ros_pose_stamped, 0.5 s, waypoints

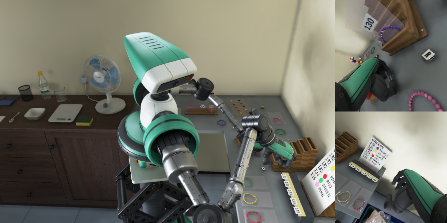R 389 -320 317, 1 1 -100, 97 -26 0, 17, tips 17 24 106, 17 69 108, 6 43 74, -10 40 66, -21 39 60. L 530 90 -1, -7 31 -95, -98 -20 0, 6, tips 17 -31 107, 18 -60 108, 6 -44 74, -10 -40 66, -21 -39 59. Base. Camera -112 -980 1022, 15 83 -53, 98 -19 -3
right_pose: {position: {x: 0.3889, y: -0.3197, z: 0.3168}, orientation: {x: -0.794, y: -0.608, z: -0.004, w: 0.000}}
right_gripper: {position: 0.0171}
right_thumb: {thumb_x: 0.0175, thumb_y: 0.0241, thumb_z: 0.1065}
right_index: {index_x: 0.0169, index_y: 0.0691, index_z: 0.1080}
right_middle: {middle_x: 0.0062, middle_y: 0.0433, middle_z: 0.0740}
right_ring: {ring_x: -0.0095, ring_y: 0.0404, ring_z: 0.0657}
right_little: {little_x: -0.0210, little_y: 0.0394, little_z: 0.0596}
left_pose: {position: {x: 0.5304, y: 0.0898, z: -0.0014}, orientation: {x: -0.764, y: 0.625, z: 0.125, w: 0.099}}
left_gripper: {position: 0.0062}
left_thumb: {thumb_x: 0.0169, thumb_y: -0.0308, thumb_z: 0.1071}
left_index: {index_x: 0.0180, index_y: -0.0603, index_z: 0.1081}
left_middle: {middle_x: 0.0064, middle_y: -0.0437, middle_z: 0.0738}
left_ring: {ring_x: -0.0098, ring_y: -0.0402, ring_z: 0.0660}
left_little: {little_x: -0.0215, little_y: -0.0394, little_z: 0.0594}
base: {forward: 0.0000, left: 0.0000, turn_left: 0.000}

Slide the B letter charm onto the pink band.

right_pose: {position: {x: 0.3889, y: -0.3196, z: 0.3166}, orientation: {x: -0.797, y: -0.604, z: -0.002, w: -0.003}}
right_gripper: {position: 0.0163}
right_thumb: {thumb_x: 0.0174, thumb_y: 0.0242, thumb_z: 0.1064}
right_index: {index_x: 0.0176, index_y: 0.0682, index_z: 0.1079}
right_middle: {middle_x: 0.0062, middle_y: 0.0436, middle_z: 0.0736}
right_ring: {ring_x: -0.0096, ring_y: 0.0407, ring_z: 0.0649}
right_little: {little_x: -0.0207, little_y: 0.0391, little_z: 0.0594}
left_pose: {position: {x: 0.5296, y: 0.0898, z: 0.0263}, orientation: {x: -0.769, y: 0.619, z: 0.125, w: 0.098}}
left_gripper: {position: 0.0017}
left_thumb: {thumb_x: 0.0178, thumb_y: -0.0325, thumb_z: 0.1051}
left_index: {index_x: 0.0186, index_y: -0.0571, index_z: 0.1063}
left_middle: {middle_x: 0.0065, middle_y: -0.0438, middle_z: 0.0685}
left_ring: {ring_x: -0.0098, ring_y: -0.0401, ring_z: 0.0606}
left_little: {little_x: -0.0205, little_y: -0.0405, little_z: 0.0552}
base: {forward: 0.0002, left: -0.0003, turn_left: -0.001}
